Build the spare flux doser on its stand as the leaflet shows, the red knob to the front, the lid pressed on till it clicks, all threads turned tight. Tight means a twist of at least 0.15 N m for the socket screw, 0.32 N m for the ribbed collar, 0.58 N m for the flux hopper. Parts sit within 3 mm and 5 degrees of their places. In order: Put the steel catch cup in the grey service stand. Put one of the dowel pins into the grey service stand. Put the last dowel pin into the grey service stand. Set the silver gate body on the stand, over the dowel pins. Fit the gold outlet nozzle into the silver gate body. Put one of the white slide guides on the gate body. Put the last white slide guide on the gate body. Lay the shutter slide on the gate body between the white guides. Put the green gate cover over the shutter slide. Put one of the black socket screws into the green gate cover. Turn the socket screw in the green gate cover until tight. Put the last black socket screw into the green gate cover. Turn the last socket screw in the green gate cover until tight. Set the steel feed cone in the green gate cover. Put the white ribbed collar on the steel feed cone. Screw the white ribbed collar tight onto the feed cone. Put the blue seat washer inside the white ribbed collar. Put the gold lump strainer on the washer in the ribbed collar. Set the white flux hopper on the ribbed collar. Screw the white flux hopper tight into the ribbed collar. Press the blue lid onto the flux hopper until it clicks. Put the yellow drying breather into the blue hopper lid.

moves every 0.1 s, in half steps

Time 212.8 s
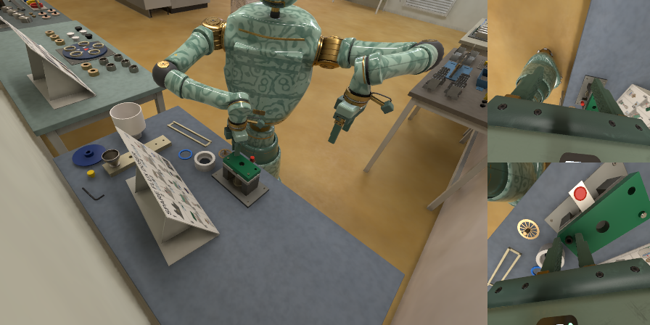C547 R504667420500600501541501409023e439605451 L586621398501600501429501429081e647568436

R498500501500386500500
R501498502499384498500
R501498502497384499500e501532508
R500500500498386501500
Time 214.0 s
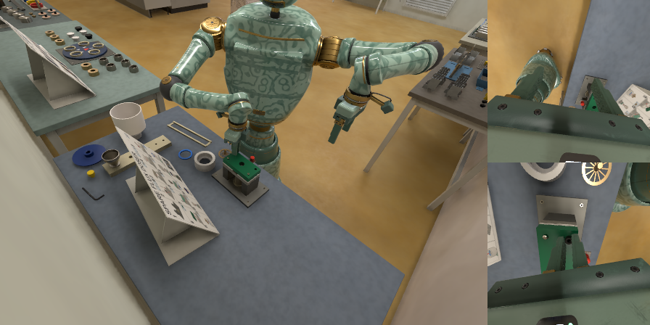C547 R504667420500600501543500591011e441620454 L586621398501600501429501429081e647568436

hold
hold
R501498502500522500500
R501500502500558500500
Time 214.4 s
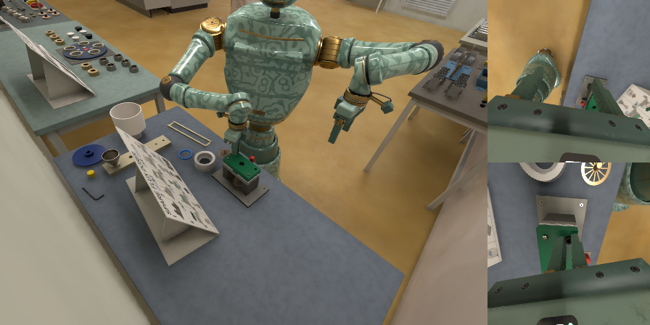C547 R504667420500600501551500586010e441620454 L586621398501600501429501429081e647568436

R501500502500590500500
R501500502500606500500e492480496
R501500502500612500500
R500500500500616500500
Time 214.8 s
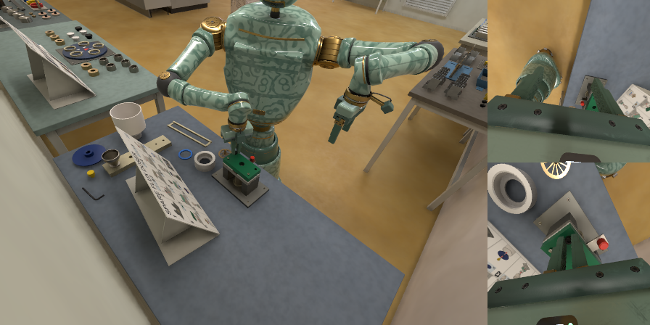C547 R504667420500600500596500527010e440616453 L586621398501600501429501429081e647568436

R500500500500616500500
R498500501500616500500
R498500501501614502500e498480494
R498500501501616502500
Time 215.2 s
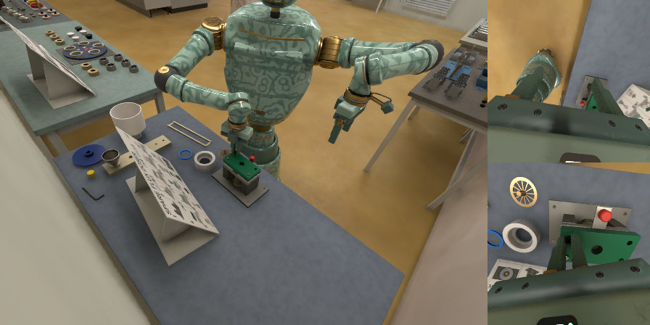C547 R504667420500600500590500456010e439610452 L586621398501600501429501429081e647568436

R498500501500616500500
R498500501500614500500
R498500501501614502500
R499500503501616502500
